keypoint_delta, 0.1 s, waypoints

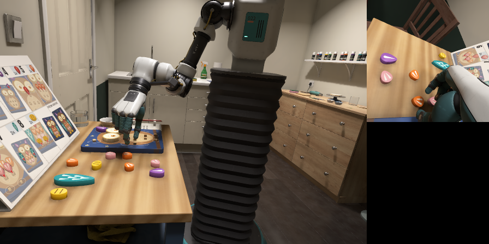R -132 242 609, 0 100 0, -29 0 -96, 20, tips 15 22 124, 15 71 126, 7 43 74, -10 40 66, -22 40 59. Base. Camera 305, 3 28 96, 100 -9 0

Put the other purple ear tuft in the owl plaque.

R568501429496500497504500505t500499500i500500500m500500500r500500500l500500500 B500500501
